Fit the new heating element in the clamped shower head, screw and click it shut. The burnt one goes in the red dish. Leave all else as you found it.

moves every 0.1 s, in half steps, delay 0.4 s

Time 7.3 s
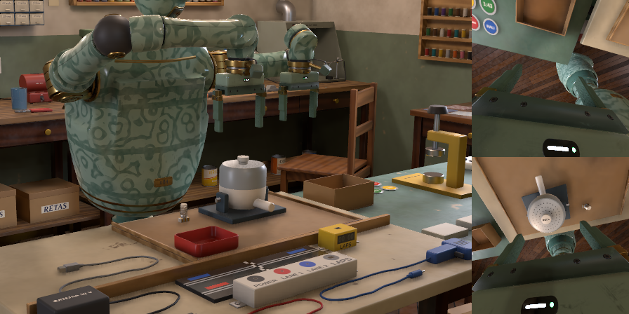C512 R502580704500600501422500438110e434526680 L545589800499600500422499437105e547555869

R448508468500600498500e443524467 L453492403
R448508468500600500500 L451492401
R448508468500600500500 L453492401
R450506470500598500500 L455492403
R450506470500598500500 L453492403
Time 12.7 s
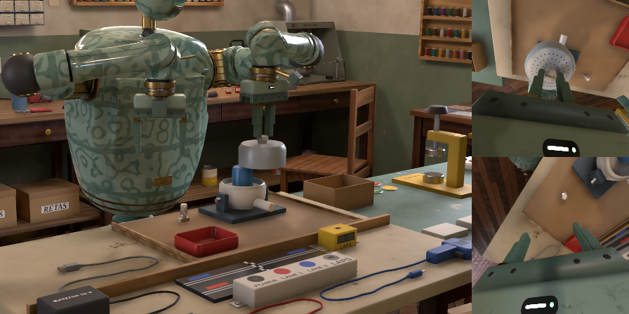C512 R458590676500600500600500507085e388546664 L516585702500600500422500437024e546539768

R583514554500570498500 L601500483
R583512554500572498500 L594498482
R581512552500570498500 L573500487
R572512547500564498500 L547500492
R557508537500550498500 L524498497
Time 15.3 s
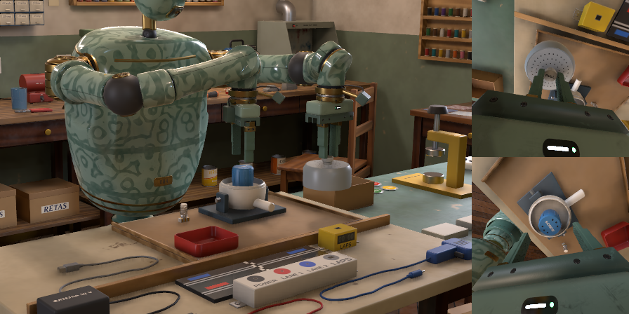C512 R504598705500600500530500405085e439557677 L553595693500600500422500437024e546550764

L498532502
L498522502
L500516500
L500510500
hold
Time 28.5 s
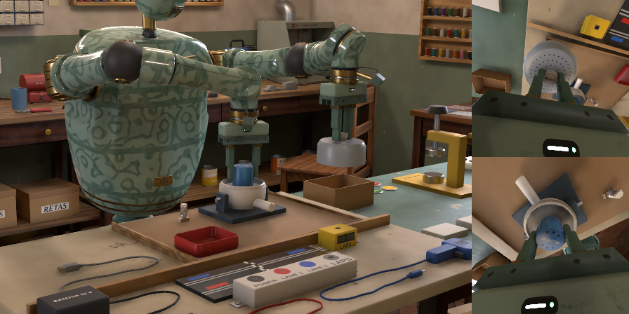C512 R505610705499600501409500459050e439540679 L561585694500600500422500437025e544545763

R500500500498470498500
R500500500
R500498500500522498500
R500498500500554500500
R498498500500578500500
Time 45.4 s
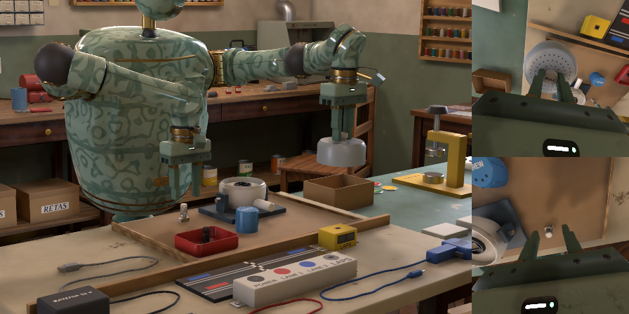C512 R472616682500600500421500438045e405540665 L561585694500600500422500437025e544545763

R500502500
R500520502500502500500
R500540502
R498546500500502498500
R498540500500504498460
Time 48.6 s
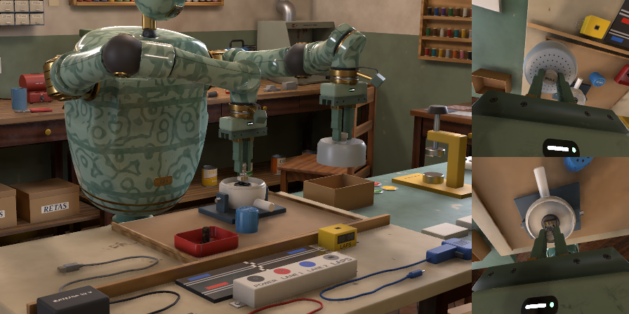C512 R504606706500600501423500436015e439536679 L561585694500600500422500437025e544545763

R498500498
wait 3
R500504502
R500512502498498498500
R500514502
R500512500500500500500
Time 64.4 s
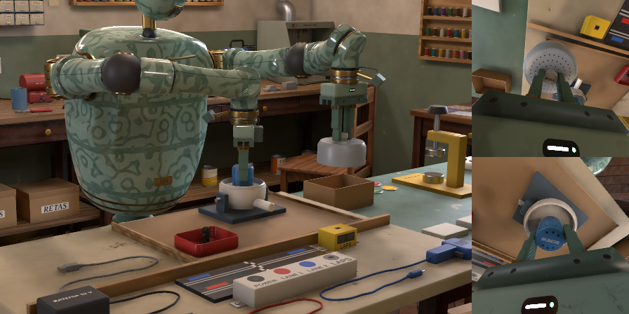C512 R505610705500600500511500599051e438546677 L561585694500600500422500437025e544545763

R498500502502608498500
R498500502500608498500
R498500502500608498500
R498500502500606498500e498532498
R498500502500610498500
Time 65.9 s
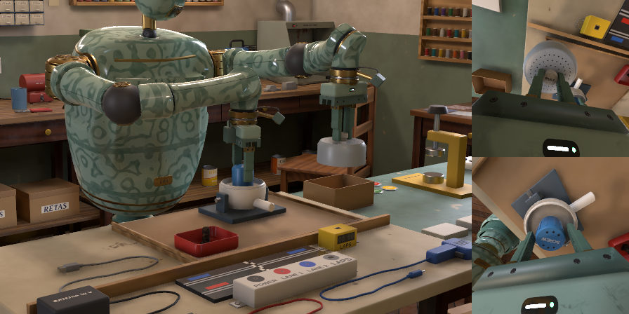C512 R504610705500600501532501405065e438562677 L561585694500600500422500437025e544545763

R500498500500400500500
R500498500500398500500
R500498500500396500500
R498498500500398500500
R498498500500398500500
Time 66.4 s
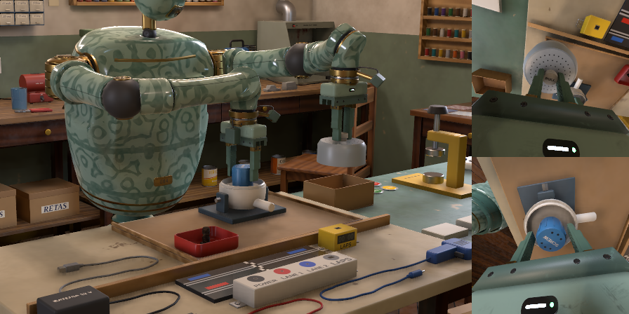C512 R504610705500600500576500435065e438558676 L561585694500600500422500437025e544545763

R500498502500400500500
R500498502500398500500
R498500500500398500500
R498498500500398500500
R498498500500398498500
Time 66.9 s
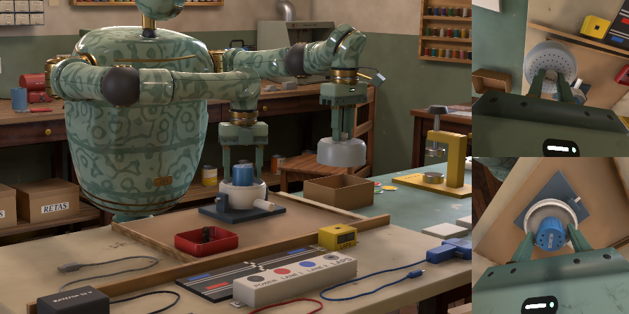C512 R504610705500600500597500526065e438552676 L561585694500600500422500437025e544545763

R500498502500400500500e498492500
R500498502498398500500
R500500500498398500500
R498500500500398500500
R498498502500400500500
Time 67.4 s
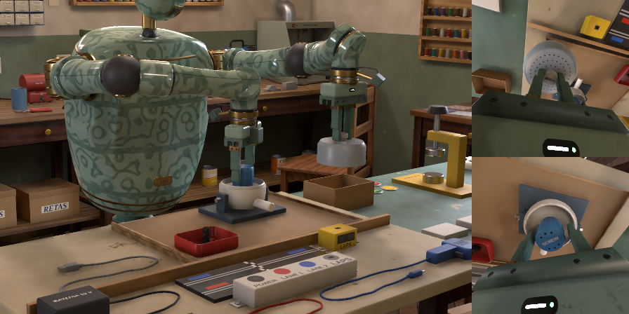C512 R504610705500600500534499594065e438547677 L561585694500600500422500437025e544545763

R498498500500404500500
R500498500500422500500
R500498500500448500460
R498498502500470500460
R498498502500490500460
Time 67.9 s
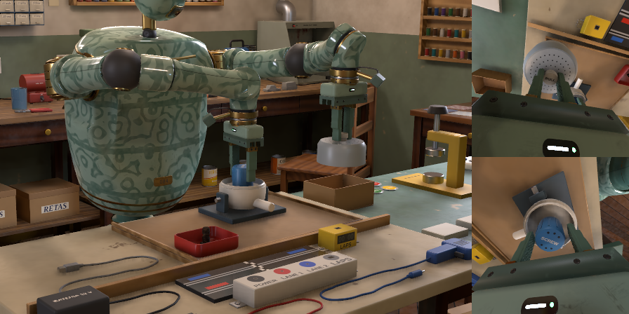C512 R504610705500600500442500582065e438543678 L561585694500600500422500437025e544545763

R498500502500524500490
R498500502500556500490
R498500502500580500490
R498500502500596500500
R498500502500600500500
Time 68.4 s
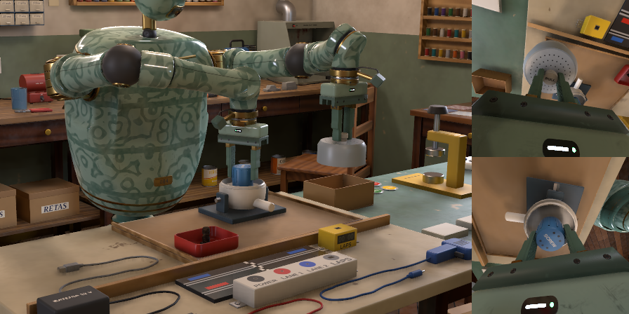C512 R505610705500600500413500549051e438541678 L561585694500600500422500437025e544545763

R498500502500602500500
R498500502502602500500
R498500502502602498500e497524494
R498500502500602498500
R500500502502602498500
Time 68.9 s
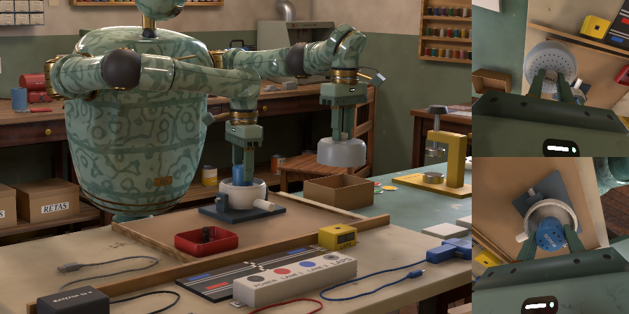C512 R504610705500600500469500595051e438544677 L561585694500600500422500437025e544545763

R500500502502602498500
R500500502500604498500
R498500502500602498500
R498500502500602498500
R498500502500602498500
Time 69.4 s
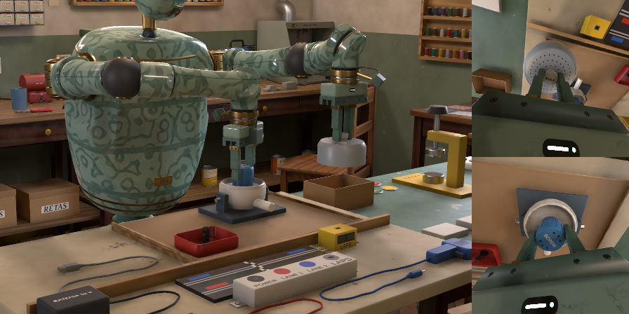C512 R505610705500600500561500580051e438549677 L561585694500600500422500437025e544545763

R498500502500600498500
R498500502500586498500
R498500502500566498500
R498500502500546498500
R498500502500534498500
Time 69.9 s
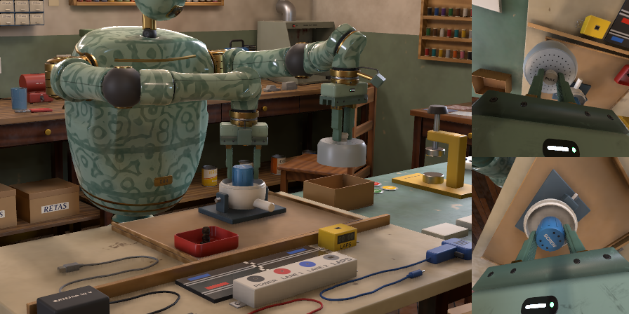C512 R505610705499600500600501505051e438554676 L561585694500600500422500437025e544545763

R498500502500530498500
R498500502500528498500
R498500502500528498500
R498500502500528498500
R498500502498520498500e498514500
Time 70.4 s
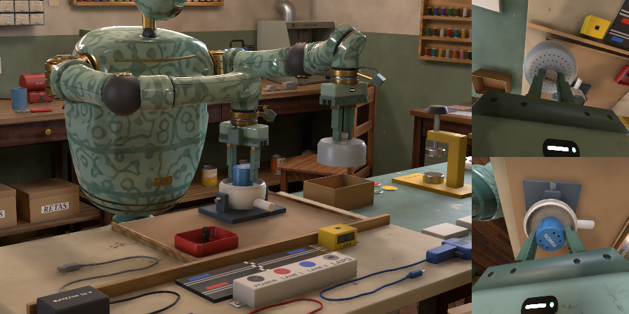C512 R505610705499600501581501442051e438557676 L561585694500600500422500437025e544545763

R498500502498514498500
R498500502500512498500
R498498502500500500500
hold
hold
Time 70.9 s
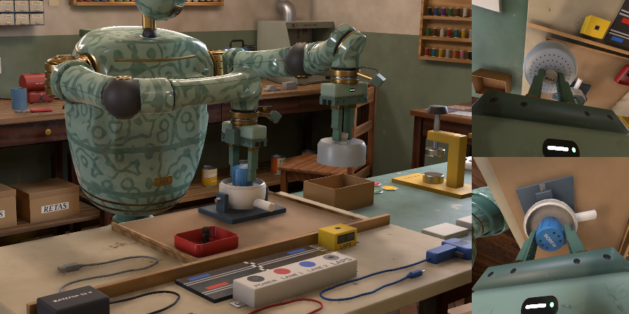C512 R505610705499600501565501424051e438559677 L561585694500600500422500437025e544544763

hold
hold
R498498500500498500515
hold
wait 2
R498488502500498500519
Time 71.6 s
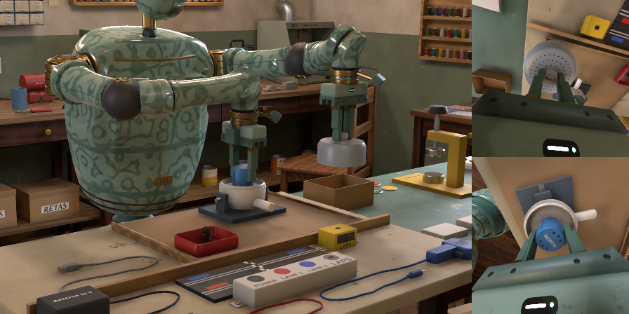C512 R505610705500600501564501423051e438560677 L561585694500600500422500437025e544544763

R498464502
R491442495498500500525
R473434479
R451442460 L488498503
R430464442 L465498506
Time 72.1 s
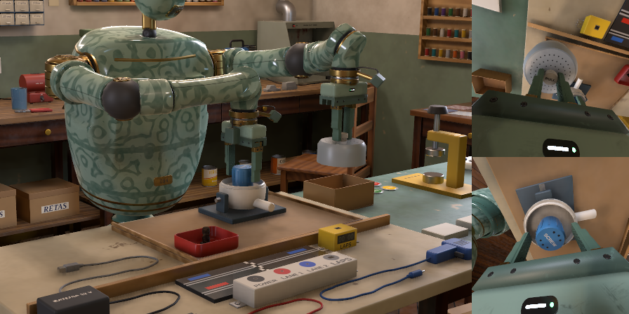C512 R505609705500600501565501424085e438559676 L561585694500600500422500437025e544544763

R419482434 L437498510
R415490432 L413498515
R413490430 L396498519
R412490428 L390498522
R412490428 L388500520
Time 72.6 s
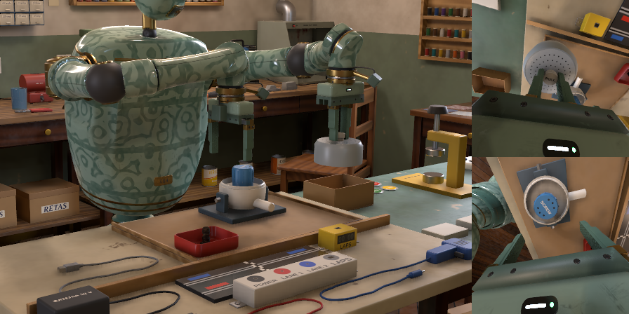C512 R495595697500600500565500424110e428550671 L558585695500600500422500437025e545545765

R415490432 L390500520
R424492439 L390500520
R442494453 L392500520
R464496470 L404504518
R484498488 L437516512
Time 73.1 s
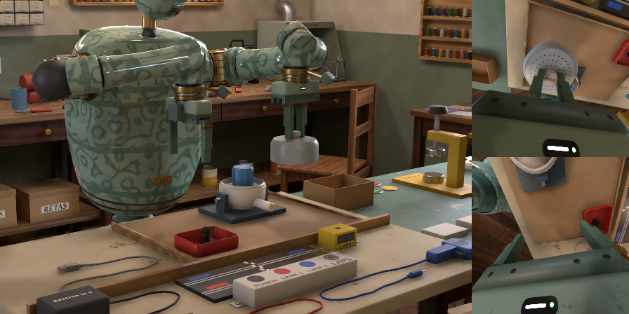C512 R472593678500600500565500424110e401548663 L531585700501600500422500437025e548542769

L469520506
L488512503
L496502501
hold
hold
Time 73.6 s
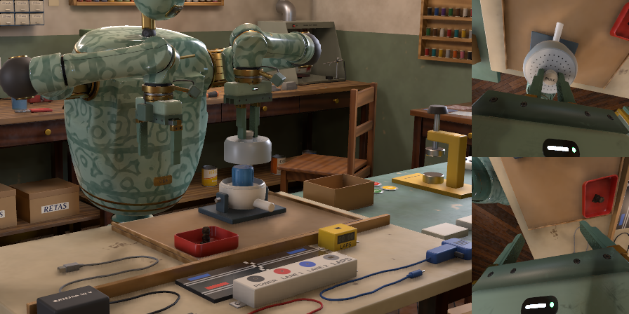C512 R458591667500600500565500424110e387547664 L506587704501600500422500437025e544539766

L498520500e504524498
L498540500
L498546500
L500542500
L500534502
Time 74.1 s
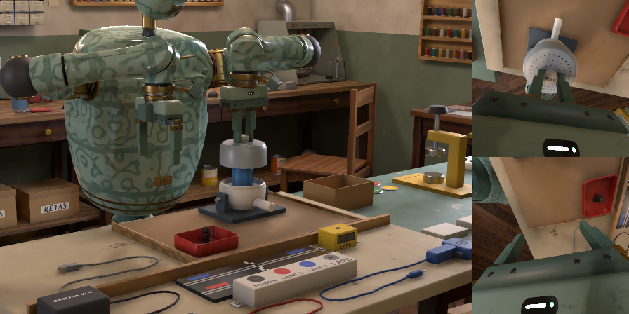C512 R458591667500600500565500424110e387547664 L504588704500600500422500437025e544539765

L500524502
L498518502
L498514500
L498518500500500500500
L500524500
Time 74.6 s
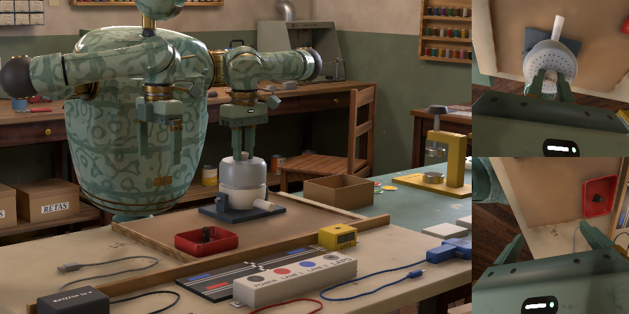C512 R458591667500600500565500424110e387547664 L504599704500600500422500437025e545548764

L500524500
hold
L498518500
L498508500
L498502500
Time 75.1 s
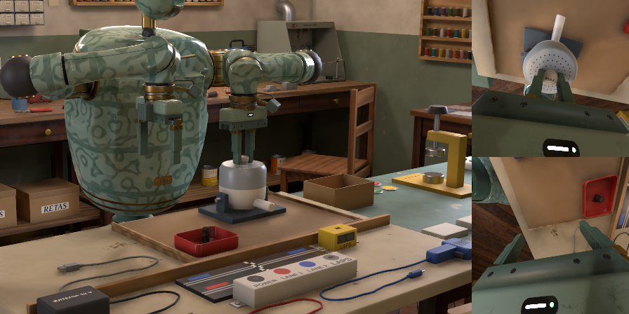C512 R458591667500600500565500424110e387547664 L504601705500600499422500437025e545549764

L498498500
L498496500
hold
hold
L498496500500500500517
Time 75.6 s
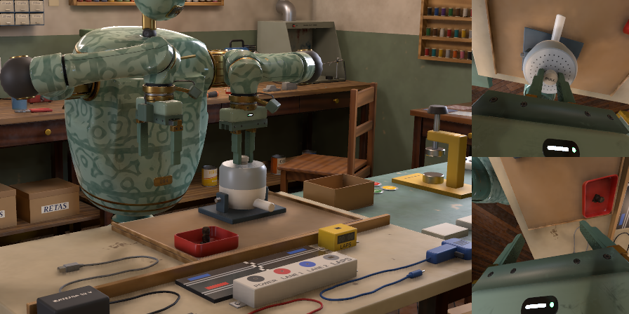C512 R458591667500600500565500424110e387547664 L504601705500600499422500437025e546549764

hold
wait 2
L500486502500500500540
L500460502500500500540
L506434513500500500538
L514418532
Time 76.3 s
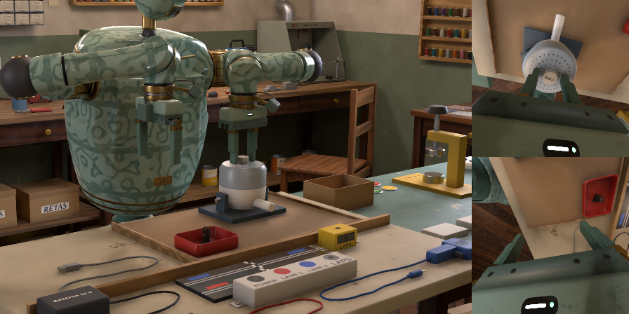C512 R458591667500600500565500424110e387547664 L504601704500600500422500437042e545548764

L525416551e524450545
L533426566
L532442564
L524458549
L514476530
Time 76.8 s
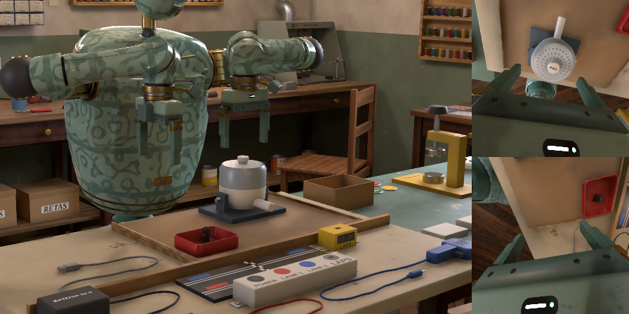C512 R458591667500600500565500424110e387547664 L506588707500600499423500437110e547539768

L506490513
hold
hold
hold
hold
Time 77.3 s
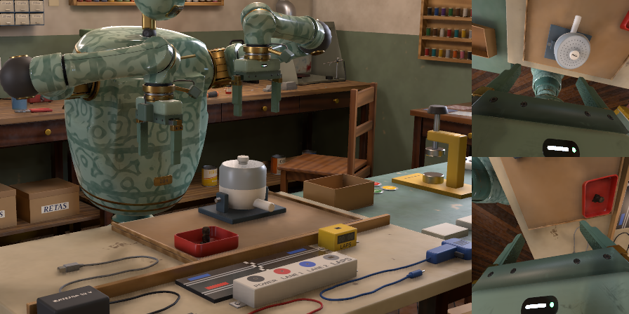C512 R458591667500600500565500424110e387547664 L513574721500600499423500437110e553530781

hold
hold
hold
hold
hold
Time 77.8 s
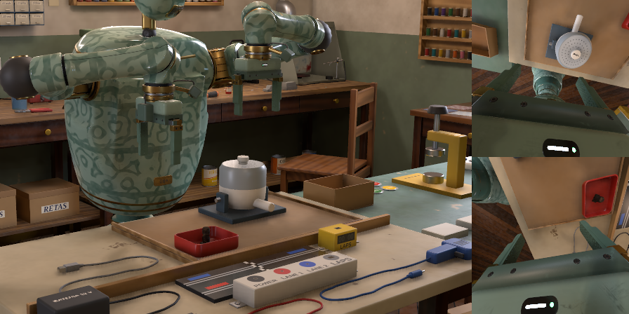C512 R458591667500600500565500424110e387547664 L513574721500600500423500437110e553530781

hold
hold
hold
hold
hold
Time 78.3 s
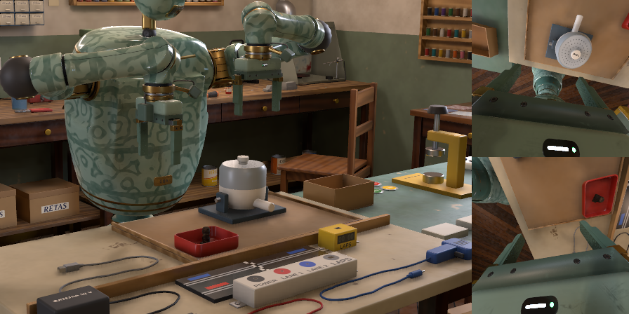C512 R458591667500600500565500424110e387547664 L513574721500600500423500437110e553530781

done
